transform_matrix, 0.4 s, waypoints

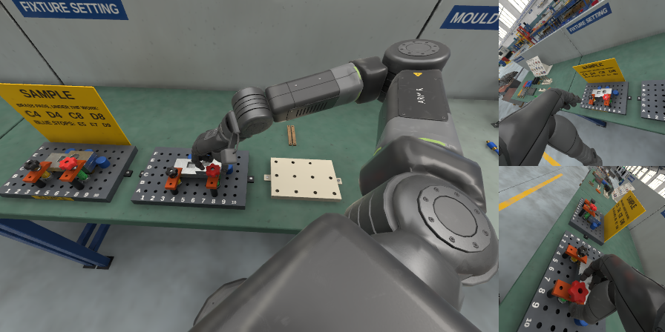R 379 -175 114, 0 0 -100, 78 63 0, 28, tips 15 17 124, 15 77 125, 6 43 74, -10 40 66, -22 39 59. L 429 165 429, 0 0 -100, -100 0 0, 96, tips 15 12 123, 21 -106 124, 4 -106 125, -13 -107 122, -28 -104 102. Base. Head -38 51. Camera 57 -47 548, 48 -39 -79, -62 -79 1
right matrix: -0.627 0.779 0.002 0.379 0.779 0.627 0.000 -0.175 -0.001 0.002 -1.000 0.114; gripper: 0.028; thumb: 0.015 0.017 0.124; index: 0.015 0.077 0.125; middle: 0.006 0.043 0.074; ring: -0.010 0.040 0.066; little: -0.022 0.039 0.059
left matrix: 0.001 -1.000 -0.003 0.429 -1.000 -0.001 0.001 0.165 -0.001 0.003 -1.000 0.429; gripper: 0.096; thumb: 0.015 0.012 0.123; index: 0.021 -0.106 0.124; middle: 0.004 -0.106 0.125; ring: -0.013 -0.107 0.122; little: -0.028 -0.104 0.102
base: 0.000 0.000 0.000
head: -0.666 0.894

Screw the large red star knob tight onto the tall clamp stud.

right matrix: -0.827 0.562 -0.002 0.378 0.562 0.827 -0.005 -0.175 -0.001 -0.005 -1.000 0.113; gripper: 0.021; thumb: 0.015 0.022 0.124; index: 0.015 0.072 0.125; middle: 0.006 0.044 0.074
left matrix: 0.001 -1.000 -0.003 0.428 -1.000 -0.001 0.001 0.165 -0.001 0.003 -1.000 0.430
head: -0.667 0.894
